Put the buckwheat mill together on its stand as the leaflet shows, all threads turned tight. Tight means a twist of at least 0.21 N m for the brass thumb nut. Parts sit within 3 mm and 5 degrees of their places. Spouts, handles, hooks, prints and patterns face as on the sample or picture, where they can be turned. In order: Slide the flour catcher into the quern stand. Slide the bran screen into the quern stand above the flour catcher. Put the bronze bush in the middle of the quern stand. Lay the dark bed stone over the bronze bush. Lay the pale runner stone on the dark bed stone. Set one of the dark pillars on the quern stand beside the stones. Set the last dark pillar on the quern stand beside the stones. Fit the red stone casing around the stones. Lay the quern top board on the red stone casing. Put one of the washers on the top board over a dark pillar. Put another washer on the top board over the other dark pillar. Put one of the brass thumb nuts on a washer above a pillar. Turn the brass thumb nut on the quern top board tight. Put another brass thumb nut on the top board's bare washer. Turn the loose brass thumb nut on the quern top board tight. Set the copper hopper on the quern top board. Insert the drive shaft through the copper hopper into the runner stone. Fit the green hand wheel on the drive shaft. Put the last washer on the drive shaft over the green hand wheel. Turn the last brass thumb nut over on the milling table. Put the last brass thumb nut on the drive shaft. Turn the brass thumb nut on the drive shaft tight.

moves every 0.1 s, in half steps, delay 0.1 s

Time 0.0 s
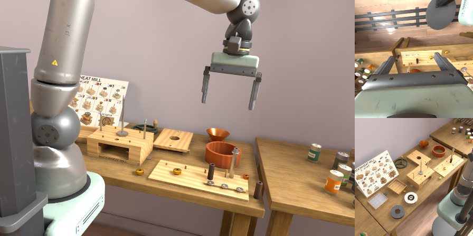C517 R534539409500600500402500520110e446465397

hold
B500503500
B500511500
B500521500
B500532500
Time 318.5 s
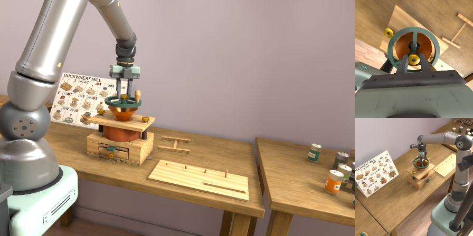C517 R449564503500600500590500544030e434470422

R500500500500502500508
hold
hold
hold
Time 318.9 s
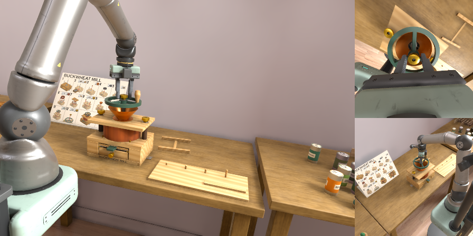C517 R449564503500600500590500543038e434470422

hold
R500484500
R499466497
R495450490500492500500
R491440477500482500522
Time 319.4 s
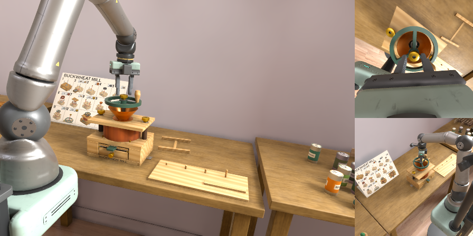C517 R449557502500600500589500545038e431468419

R485438457500468500500
R477440438500456500500
R474448432500452500500
R475456435500452500500
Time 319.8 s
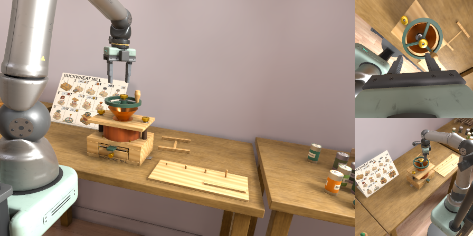C517 R445544490500600500572500569060e412464408

R479468444500456500500
R484480454500464500500e430504480
R490500470497478501500
R496512488497490501500
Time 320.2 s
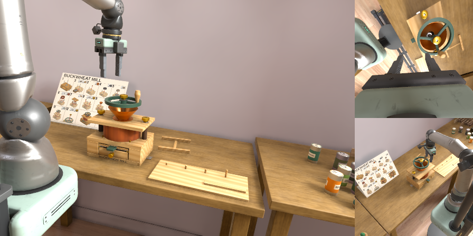C517 R441540480500600500551500586060e397464403

R499512497
hold
hold
hold
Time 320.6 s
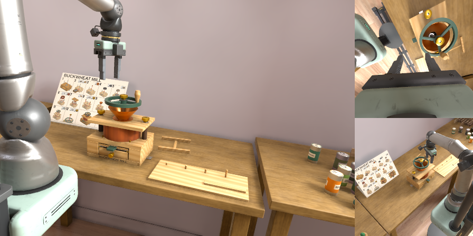C517 R441541480500600500550500587060e397464403

hold
hold
hold
hold
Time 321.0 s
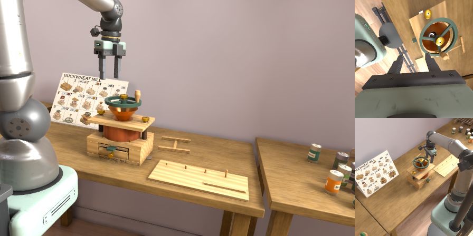C517 R441541480500600500550500587060e397464403

hold
hold
hold
hold
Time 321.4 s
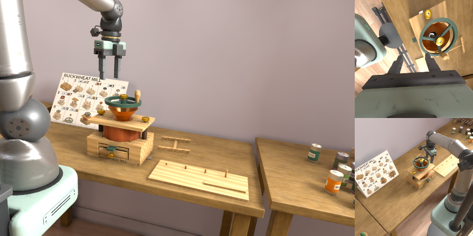C517 R441541480500600500550500587060e397464403

done
